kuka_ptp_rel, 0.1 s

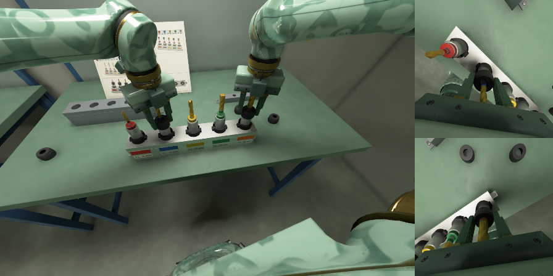R joints 143 51 -124 115 139 -95 113, 471 -254 141, 0 0 -100, -50 -87 0, 40. L joints 123 11 -101 88 -102 101 -116, 513 8 137, 0 0 -100, 38 -93 0, 40. Torso joints 213. Base. Camera 195 -25 419, 59 -20 -78, -32 -95 0

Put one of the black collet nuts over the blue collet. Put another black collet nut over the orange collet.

R: GRIP(53.8)
L: GRIP(54.3)
